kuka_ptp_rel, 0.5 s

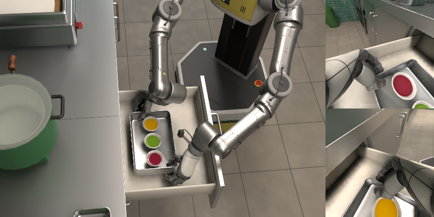R joints 92 4 -91 28 -107 94 1, 769 -2 767, 61 -9 -79, -52 -80 -31, 25, tips 15 31 134, 25 72 135, 6 72 135, -11 72 131. L joints 68 42 -57 41 -105 49 -119, 884 250 768, 17 -55 -82, -79 -58 23, 25, tips 15 -30 134, 25 -71 135, 7 -71 135, -11 -71 131. Torso joints 552. Camera 1479 605 2337, -43 -30 -85, -63 78 5

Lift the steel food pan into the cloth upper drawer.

R: PTP_REL {A1 4.86, A2 3.98, A3 1.32, A4 5.45, A5 2.13, A6 4.47, A7 0.23}
R: GRIP(24.4)
L: PTP_REL {A1 3.87, A2 3.32, A3 -0.17, A4 4.06, A5 0.57, A6 5.24, A7 2.56}
L: GRIP(24.4)
L: SET_thumb({thumb_x 0.2, thumb_y -1.4, thumb_z 0.1})
